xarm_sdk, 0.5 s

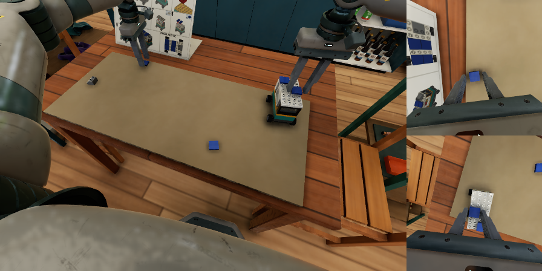R 616 -154 132, 0 0 -100, -10 99 0, 40. L 749 477 34, 0 0 -100, -100 -9 0, 50. Base. Camera 124 20 513, 52 15 -84, 27 -96 0
right.set_servo_cartesian([616.3, -153.8, 132.5, 179.8, 0.0, -174.0])
right.set_gripper_position(264)
left.set_servo_cartesian([748.7, 476.9, 34.3, -179.8, -0.3, -85.0])
left.set_gripper_position(330)
base.move(0.0, 0.0, 0.0)

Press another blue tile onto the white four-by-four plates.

right.set_servo_cartesian([616.4, -153.2, 144.2, 179.9, 0.0, -174.0])
left.set_servo_cartesian([748.7, 477.1, 34.2, -179.8, -0.3, -85.0])
